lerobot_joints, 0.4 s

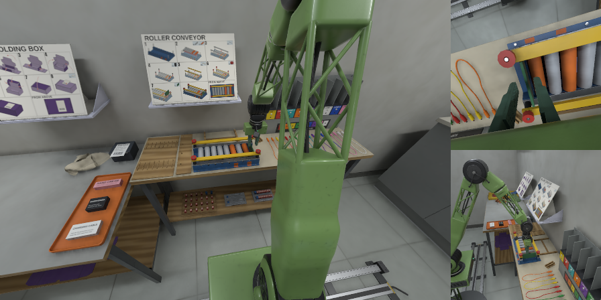R joints 6 23 126 0 31 -6, 644 -65 87, 0 0 -100, 0 100 0, 30. Torso joints 553. Base. Camera 23 182 627, 74 -11 -66, -15 -99 0
{"j1.pos": 6.3, "j2.pos": 22.7, "j3.pos": 126.0, "j4.pos": -0.4, "j5.pos": 31.3, "j6.pos": -5.7, "grip.pos": 29, "t1.pos": 553.4, "forward.pos": 0.0, "left.pos": 0.0, "turn_left.pos": 0.0}

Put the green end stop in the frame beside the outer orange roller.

{"j1.pos": 7.1, "j2.pos": 15.5, "j3.pos": 130.7, "j4.pos": -0.4, "j5.pos": 33.8, "j6.pos": -6.6, "grip.pos": 29, "t1.pos": 553.3, "forward.pos": 0.0, "left.pos": 0.2, "turn_left.pos": 0.0}
